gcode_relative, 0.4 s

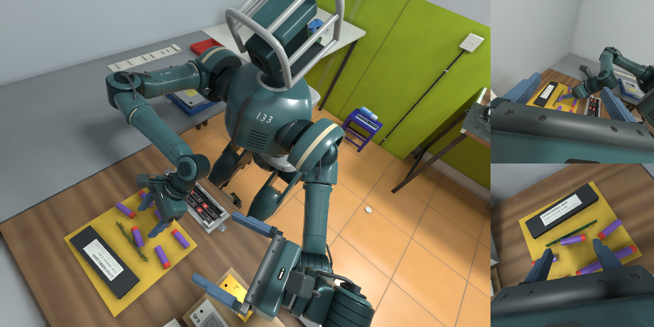R 487 29 84, 60 -16 -79, -24 -97 1, 73. L 453 252 305, 28 -95 -16, -96 -29 2, 110. Base. Camera 567 331 715, -52 -34 -78, -70 70 16

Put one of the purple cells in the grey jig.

T1 G91 G1 X3.3 Y-0.7 Z-4.0
